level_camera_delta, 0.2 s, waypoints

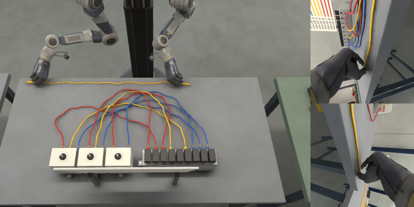R -635 1191 774, -71 68 -21, 24 -4 -97, 4, tips 13 34 124, 15 62 126, 6 44 74, -10 40 66, -21 39 59. L 140 1189 766, 71 67 -20, 23 5 97, 0, tips 16 -39 122, 18 -57 124, 6 -43 69, -10 -40 62, -21 -40 56. Base. Camera 1202, 0 88 47, 100 0 0

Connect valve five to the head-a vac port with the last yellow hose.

R500500500500500499497t502504500i501493500m500500500r500500500l500500499 L498502502502500501500t502484493i502519491m500500497r500500497l501499499 B500500500
